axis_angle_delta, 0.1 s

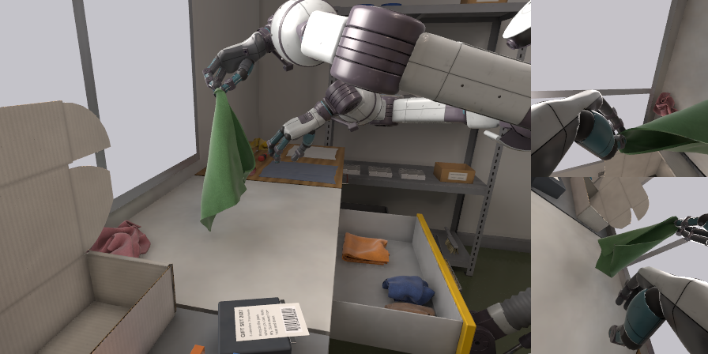R 745 -125 1001, 38 -31 -87, 77 63 11, 43, tips 22 26 153, 30 90 155, 6 90 154. L 886 69 1219, 12 78 -62, -99 15 0, 0, tips 23 -52 151, 31 -70 154, 6 -66 152. Base. Camera 574 897 1273, 22 -93 -31, -97 -23 1

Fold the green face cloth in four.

right position: -0.5 3.2 1.0; rotation: -0.71 -0.55 0.44 7.9; thumb: 0.0 0.0 0.0; index: 0.0 0.0 0.0; middle: 0.0 -0.1 0.0
left position: 0.0 0.0 0.0; thumb: 0.1 -1.8 -0.8; index: -0.1 1.6 -0.6; middle: 0.0 0.4 -0.2
base: 0.0 0.0 0.0
